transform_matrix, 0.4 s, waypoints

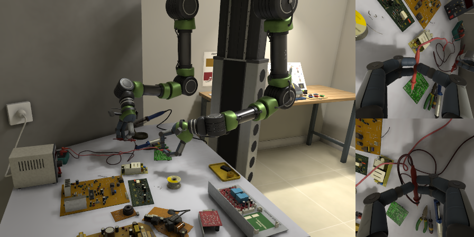R 465 -210 80, 30 8 -95, -21 -97 -15, 3, tips 0 -9 127, 12 10 130, -12 11 130. L 425 -22 77, 53 -45 -72, 3 -84 54, 1, tips 0 11 128, 12 -6 129, -12 -8 129. Base. Camera 1146 644 543, -73 -60 -31, -64 77 2
right matrix: 0.931 -0.211 0.297 0.465 -0.245 -0.966 0.079 -0.210 0.271 -0.146 -0.952 0.080; gripper: 0.003; thumb: 0.000 -0.009 0.127; index: 0.012 0.010 0.130; middle: -0.012 0.011 0.130
left matrix: 0.845 0.026 0.533 0.425 0.308 -0.839 -0.448 -0.022 0.436 0.543 -0.717 0.077; gripper: 0.001; thumb: 0.000 0.011 0.128; index: 0.012 -0.006 0.129; middle: -0.012 -0.008 0.129
base: 0.000 0.000 0.000

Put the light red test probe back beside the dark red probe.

right matrix: 0.995 -0.094 0.038 0.458 -0.094 -0.995 0.011 -0.212 0.037 -0.014 -0.999 0.044; gripper: 0.000; thumb: 0.000 0.005 0.116; index: 0.012 -0.003 0.122; middle: -0.012 -0.003 0.122
left matrix: 0.845 0.025 0.534 0.424 0.308 -0.840 -0.447 -0.022 0.437 0.542 -0.718 0.077; gripper: 0.000; thumb: 0.000 -0.003 0.120; index: 0.012 0.008 0.117; middle: -0.012 0.006 0.120
